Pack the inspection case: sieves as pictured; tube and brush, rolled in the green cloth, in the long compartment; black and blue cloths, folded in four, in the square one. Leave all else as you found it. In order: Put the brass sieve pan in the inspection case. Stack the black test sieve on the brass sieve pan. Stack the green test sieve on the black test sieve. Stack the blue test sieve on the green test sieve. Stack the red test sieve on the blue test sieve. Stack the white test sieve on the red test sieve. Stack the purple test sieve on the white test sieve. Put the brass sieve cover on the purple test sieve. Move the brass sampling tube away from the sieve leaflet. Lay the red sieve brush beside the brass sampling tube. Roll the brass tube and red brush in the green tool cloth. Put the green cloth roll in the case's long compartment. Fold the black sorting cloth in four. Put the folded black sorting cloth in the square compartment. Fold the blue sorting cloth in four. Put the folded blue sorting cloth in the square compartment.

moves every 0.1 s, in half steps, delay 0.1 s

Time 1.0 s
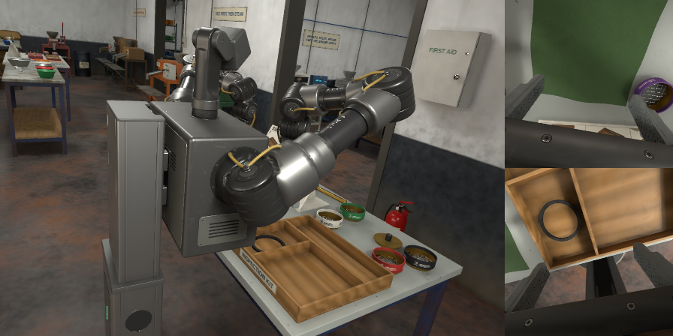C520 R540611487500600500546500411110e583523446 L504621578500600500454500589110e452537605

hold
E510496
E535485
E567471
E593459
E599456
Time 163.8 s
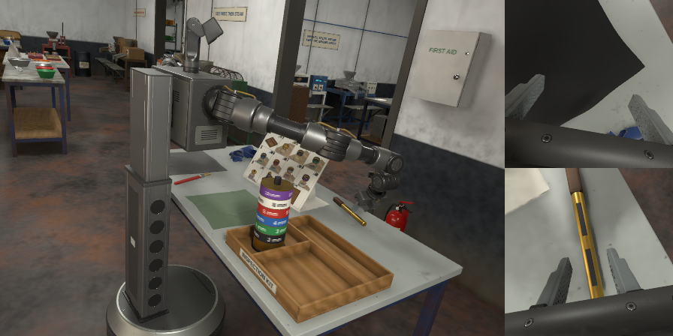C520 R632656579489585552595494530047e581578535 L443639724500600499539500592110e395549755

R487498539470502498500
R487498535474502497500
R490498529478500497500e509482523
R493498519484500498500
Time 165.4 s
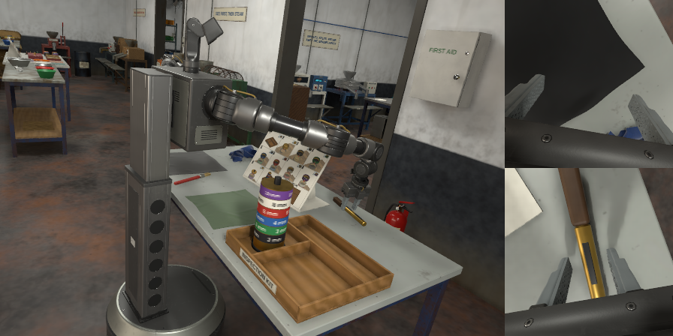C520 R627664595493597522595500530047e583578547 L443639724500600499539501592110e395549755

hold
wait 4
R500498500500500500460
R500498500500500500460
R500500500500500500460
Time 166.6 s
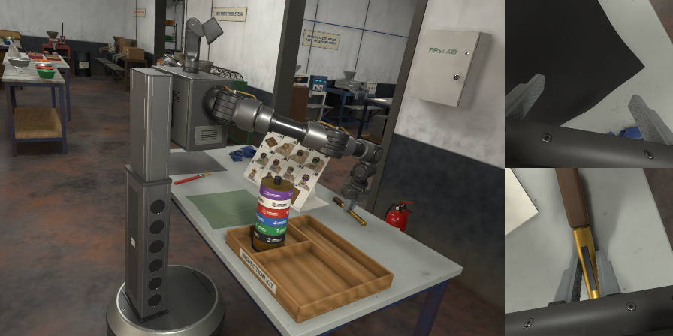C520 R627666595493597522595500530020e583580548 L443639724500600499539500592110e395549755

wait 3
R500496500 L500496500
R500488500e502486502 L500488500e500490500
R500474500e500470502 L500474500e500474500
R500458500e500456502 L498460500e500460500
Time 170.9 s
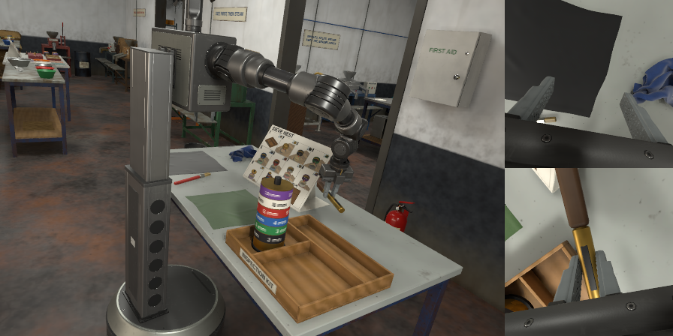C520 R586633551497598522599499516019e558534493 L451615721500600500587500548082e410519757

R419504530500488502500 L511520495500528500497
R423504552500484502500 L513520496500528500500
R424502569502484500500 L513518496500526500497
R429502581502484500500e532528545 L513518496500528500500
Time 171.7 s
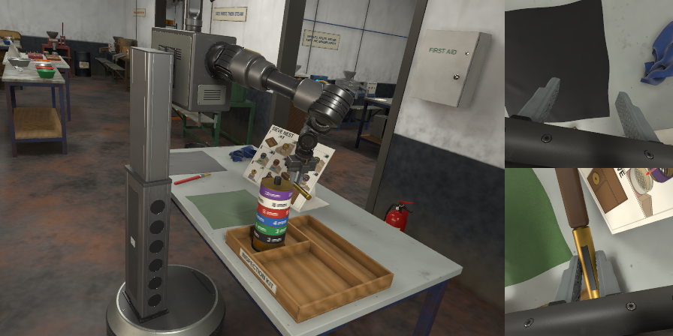C520 R557635578492597521593500536019e567544507 L456623719500600500599500512069e418525757

R433502596500484500500 L513518496500528500497
R435500596500484500500 L513518496500528500500
R437500597500484500500 L513520496500528500497
R439500597500488500500e529540633 L510520497500526498500
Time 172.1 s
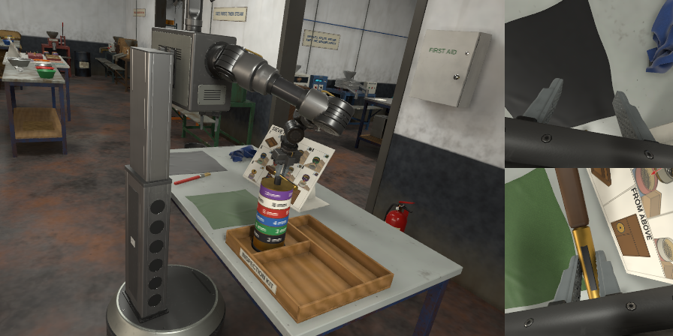C520 R545635597490598520589500545019e575554529 L458626718500600500600500493063e422528757

R441500597500490500500e524530638 L511520495500526498497
R443498599500490500500e521510646 L511518495500528500500
R442500601500488500500e514498651 L513518496500528500496
R444500602500490500500e503494648 L513518496500528500500
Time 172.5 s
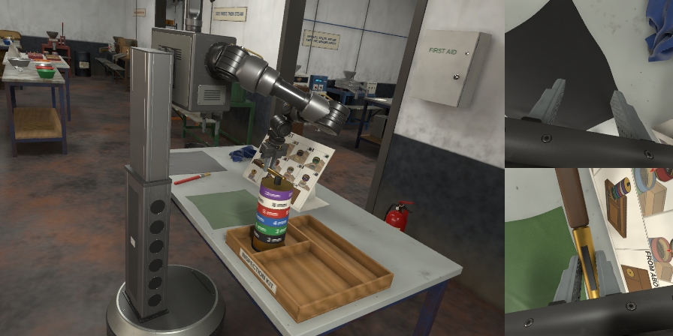C520 R535635614489598519586500551019e578558549 L460630718500600500597500477056e424530756

R447500600500490500500e493484646 L511520495500528500497
R444498602500490500500e484486639 L513518496500528500500
R447498600500490500500e473492628 L511518495500526498500
R450498590500492502500e466502606 L511516495500524498500
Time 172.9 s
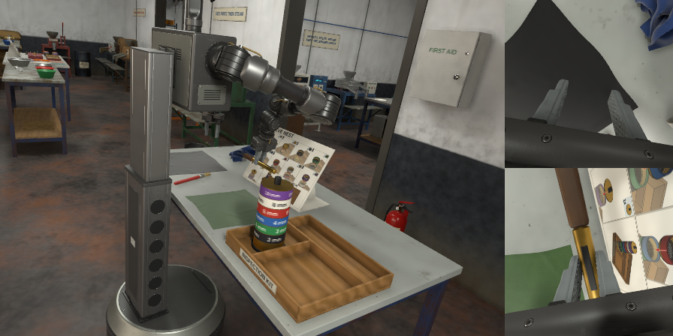C520 R524636633488598518582500557019e578556578 L463634717500600500591500459053e427532755

R458498577502492500500 L509514495500522500497
R468498558502494500500 L508510497500516500500
R478498544502496500500 L506508497500512500500
R489498523
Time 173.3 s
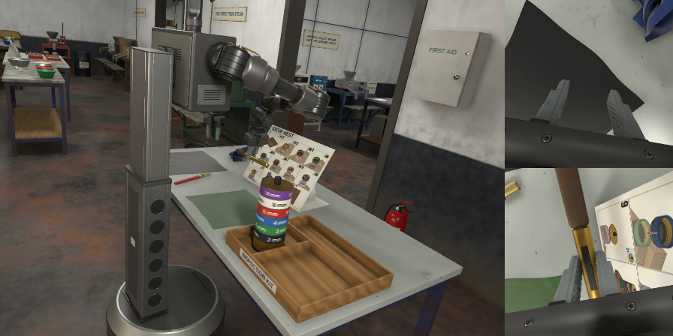C520 R516635649486598517580500561019e571556598 L465636716500600500585500447050e430535755

hold
hold
hold
hold
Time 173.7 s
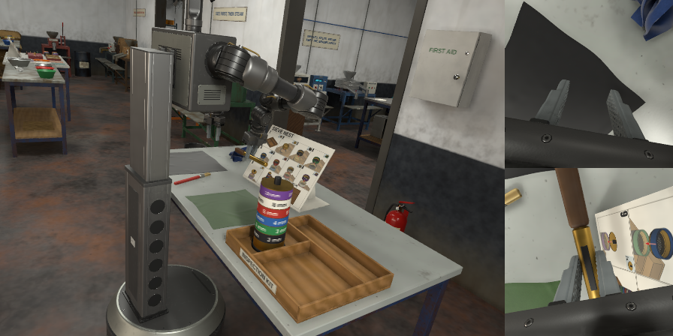C520 R515635650486597518579500561019e570556599 L465637716500600500584500446050e430535755

B500500501
B498500507
B496500519
B492500534
R496498501 L494500499 B489499549
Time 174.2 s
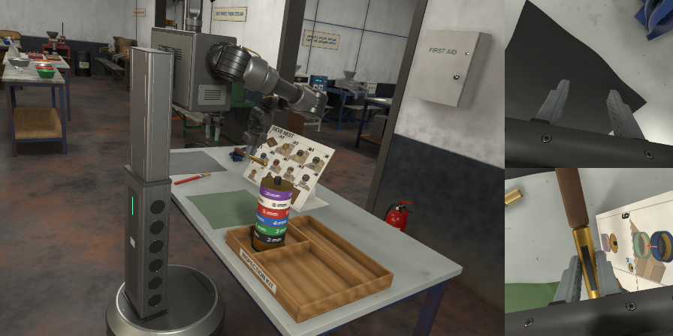C520 R514636651485597517578500563019e569556604 L461637716500600500586500449050e422535753

B486499560
B485499570
R496498499 L496498499 B483499575
R500498500500498500500 B482498581
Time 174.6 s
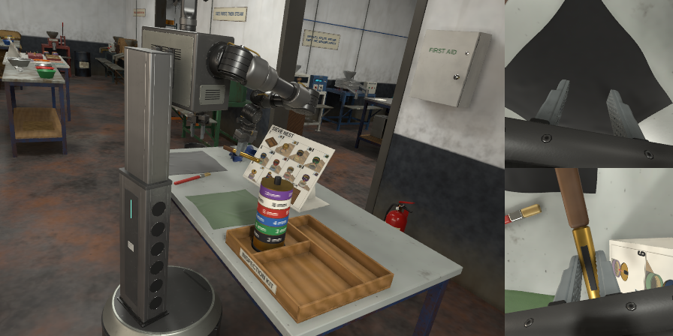C520 R501635659483597515568500574019e564556618 L440637715500600500592500461050e399535747

B481498582
R498498499 B482498580
B483499575
B485499568
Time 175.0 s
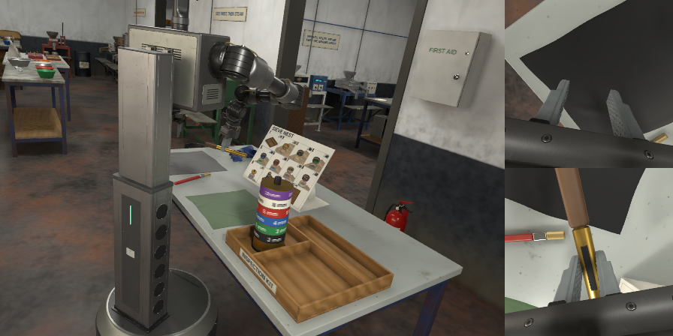C520 R481635667480597511549500587019e551556641 L408637708500600500599500483050e361535730

B486499558
R506500499 L504500501 B489499547
B492499532
B496500517
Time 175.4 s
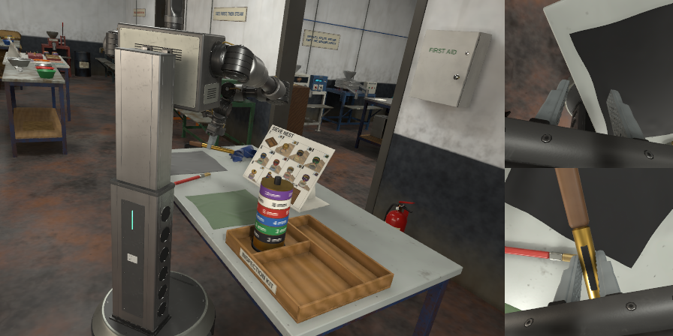C520 R464635669479598507532500595019e537556658 L385637697500600500600500501050e333535709

L504500501 B495500506
R504500501500502500500 L506500503 B488500499
R504500498 B474500498
B460500499
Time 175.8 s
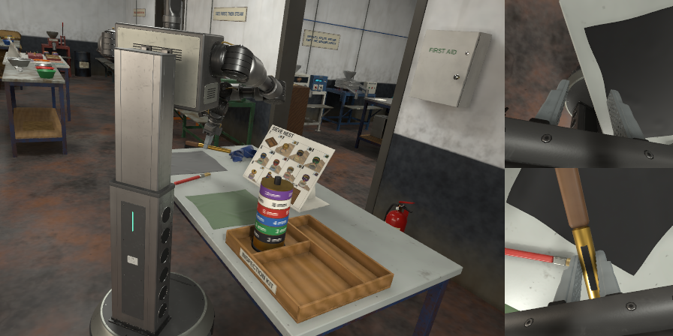C520 R462636669479597506531501595019e535556657 L382637695500600500600500503050e332535706

B449500501
B441499501
B436499501
B434500499
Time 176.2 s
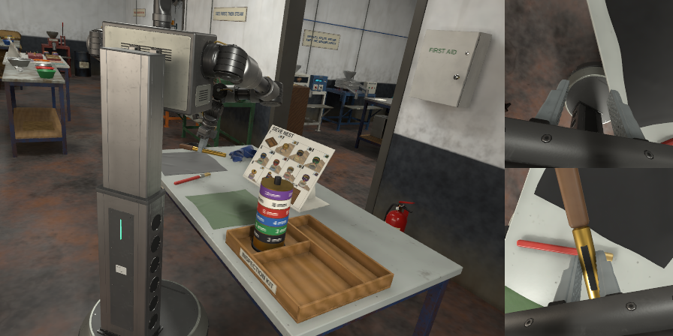C520 R454635646479598507531500595019e527556633 L375636672500600500600500503050e323535681

B436500498
B442500499
B449500501
B461500499
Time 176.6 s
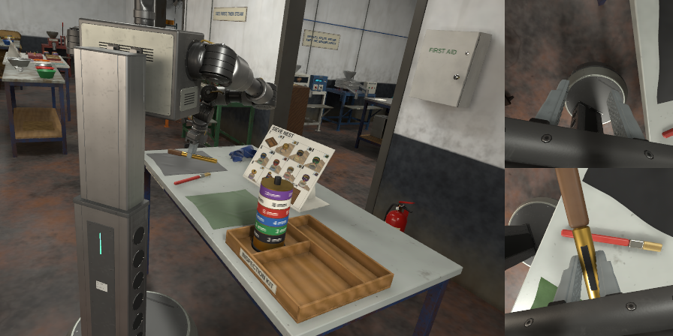C520 R447635622479597507531500595019e520556609 L368636648500600500600500503050e316535659

B474500500
hold
B498500494
B501500483
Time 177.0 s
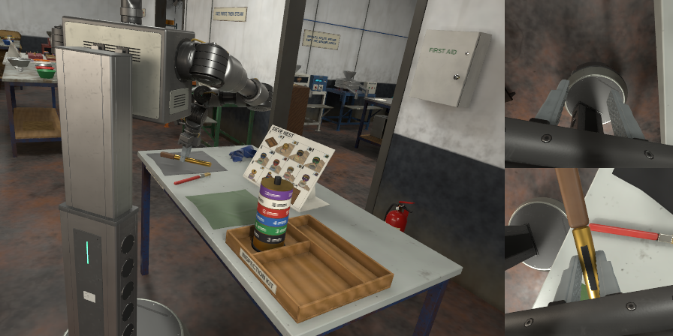C520 R444635613479598507531500595019e518556603 L364636639500600500600500503050e315535653

B500500470
B500500459
L502496494 B500500449
R502498497 L504498498 B500500438
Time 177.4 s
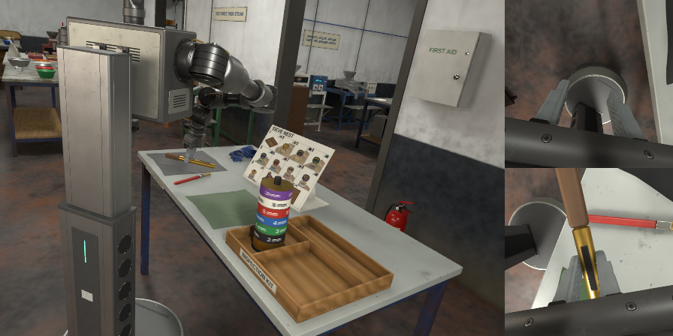C520 R450635611480598508538500592019e523556595 L373637643500600500600500496050e323535659

L503500502500502500500 B500500430
B501500423
R503500499 L503500499 B501500421
B500500418
